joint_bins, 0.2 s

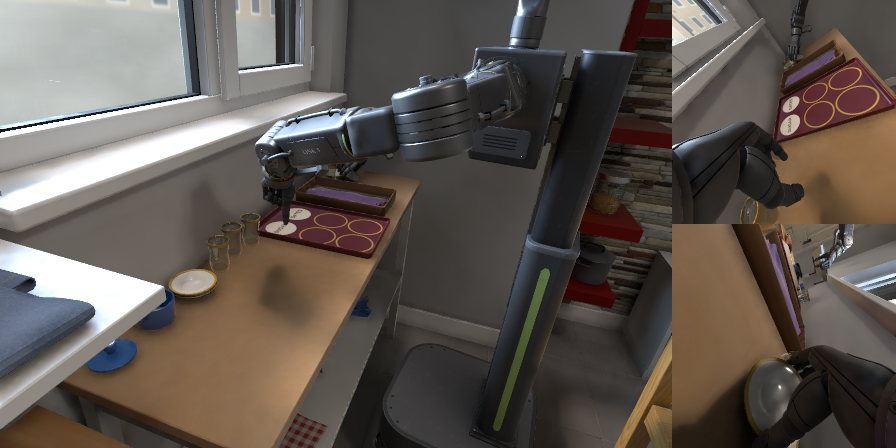R joints 75 47 -121 55 6 43 27, 594 -310 25, 51 13 -85, 1 99 16, 81, tips 12 -10 103, 18 93 102, 3 91 103, -11 88 102, -24 86 87. L joints 60 91 -78 107 115 -45 -51, 420 379 152, 0 -1 -100, -62 79 0, 21, tips 13 -16 105, 13 -63 106, 5 -37 63, -8 -34 55, -18 -33 50. Torso joints 745. Base. Camera -35 1045 514, 40 -81 -43, -88 -47 5

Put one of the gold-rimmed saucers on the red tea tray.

132 132 126 136 127 124 131 238 128 128 128 128 128 128 128 128 128 128 128 128 128 128 128 128 128 128 128 128 128 128 67 128 128 128 128 128 128 128 128 128 128 128 128 128 128 128 128 128 128 128
